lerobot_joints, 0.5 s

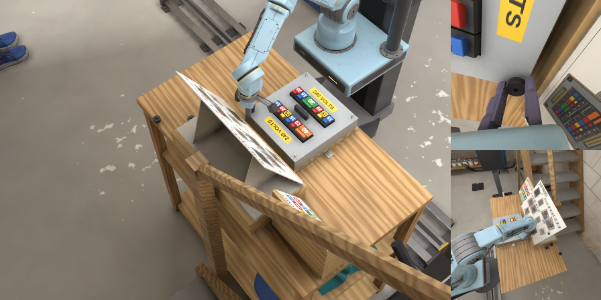R joints -11 37 10 83 -27 71 61, 608 171 84, 0 0 -100, 84 54 0, 27. Torso joints 451. Base. Camera 1253 1090 1613, -27 -47 -84, -81 59 -6
{"j1.pos": -11.2, "j2.pos": 37.0, "j3.pos": 10.1, "j4.pos": 83.3, "j5.pos": -26.7, "j6.pos": 70.6, "j7.pos": 60.9, "grip.pos": 37, "t1.pos": 451.2, "forward.pos": 0.0, "left.pos": 0.0, "turn_left.pos": 0.0}

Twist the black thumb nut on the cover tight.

{"j1.pos": -17.5, "j2.pos": 36.4, "j3.pos": -1.8, "j4.pos": 83.8, "j5.pos": -18.0, "j6.pos": 69.6, "j7.pos": 100.1, "grip.pos": 0, "t1.pos": 451.2, "forward.pos": 0.0, "left.pos": 0.1, "turn_left.pos": 0.0}
